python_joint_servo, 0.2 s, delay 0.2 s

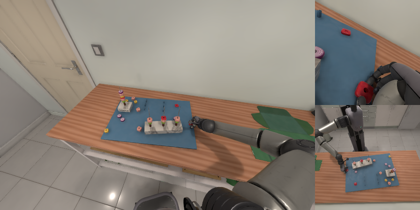R joints 113 81 33 107 32 30 -72, 486 -344 11, 21 31 -93, 82 -57 0, 13, tips 14 20 91, 15 56 91, 6 36 57, -8 34 52. Torso joints 821. Base. Camera 129 -21 636, 68 -16 -72, -23 -97 0
arm.servo_j([1.970, 1.416, 0.580, 1.869, 0.551, 0.519, -1.253])
arm.gripper.move(0.013)
arm.move_thumb(0.014, 0.020, 0.091)
arm.move_index(0.015, 0.056, 0.091)
arm.move_middle(0.006, 0.036, 0.057)
arm.move_ring(-0.008, 0.034, 0.052)
torso.move(0.821)
base.move(0.000, 0.000, 0.000)

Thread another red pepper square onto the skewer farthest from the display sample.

arm.servo_j([2.221, 1.560, 0.634, 2.012, 0.888, 0.762, -1.647])
arm.gripper.move(0.000)
arm.move_thumb(0.015, 0.029, 0.087)
arm.move_index(0.016, 0.048, 0.088)
arm.move_middle(0.006, 0.036, 0.054)
arm.move_ring(-0.008, 0.034, 0.049)
